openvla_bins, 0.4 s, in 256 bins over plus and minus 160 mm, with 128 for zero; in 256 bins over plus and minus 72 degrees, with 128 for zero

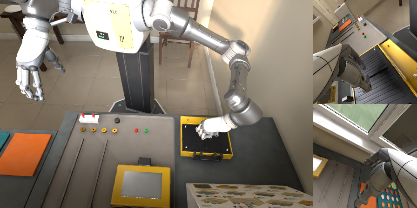R -318 -66 567, 0 64 77, -30 74 -60, 104, tips 9 -10 133, 25 112 135, 7 113 135, -11 113 131. L 232 141 858, 1 62 78, 100 2 -4, 9, tips 17 -33 122, 18 -69 124, 7 -47 80, -11 -44 71. Base. Camera 836, 0 -64 -77

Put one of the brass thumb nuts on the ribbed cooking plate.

128 128 128 128 128 128 255 128 128 128 128 128 128 128 128 128 128 128 128 128 116 113 128 128 128 22 128 128 128 128 128 128 128 128 128 128 128 128 128 128 128
